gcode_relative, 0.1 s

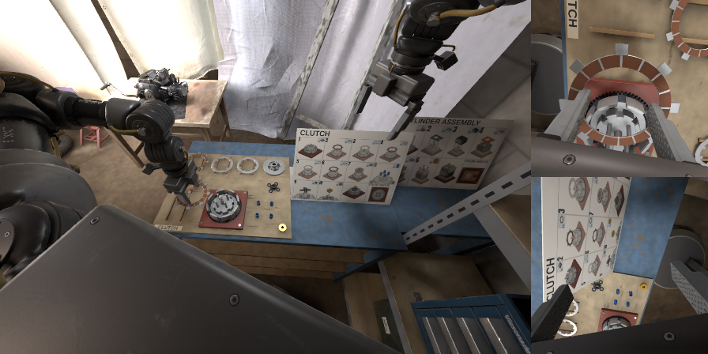R 591 -66 402, 0 0 -100, -71 -70 0, 110. L 326 411 141, 0 0 -100, 97 23 0, 63. Base. Head 24 52. Camera 119 31 670, 56 25 -79, 41 -91 0

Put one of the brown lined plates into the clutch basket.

T2 G91 G1 X9.2 Y-20.7 Z-0.8 A0.2 B0.0 C-1.2 S65.3
